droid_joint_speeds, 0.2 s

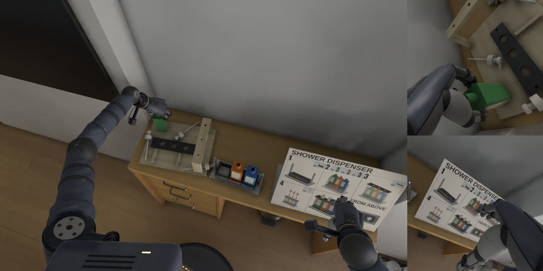R joints 81 92 -86 133 -121 60 -130, 430 -350 1143, 0 0 -100, 100 0 0, 96, tips 15 -12 123, 21 106 124, 4 106 125, -13 107 122, -28 104 102. L joints 56 43 -61 44 95 -58 -87, 640 418 935, 16 26 -95, -35 92 19, 44, tips 16 -16 124, 24 -76 126, 7 -76 125, -10 -41 58, -21 -40 53. Torso joints 860. Base. Camera 157 -108 1995, 40 24 -89, 42 -90 -6

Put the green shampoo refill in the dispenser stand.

[0.00, 0.00, 0.00, 0.00, 0.00, 0.00, 0.00, 0.00, 0.000, 0.000, 0.000, 0.000, 0.000, 0.000, 0.000, 0.000, 0.000, 0.000, 0.000, 0.000, 0.000, 0.000, 0.000, 0.00, 0.00, 0.00, 0.00, 0.00, 0.00, 0.00, 0.69, 0.000, 0.000, 0.000, 0.000, 0.000, 0.000, 0.000, 0.000, 0.000, 0.001, -0.003, -0.006, -0.002, -0.006, -0.003, 0.000, 0.000, 0.000, 0.00]
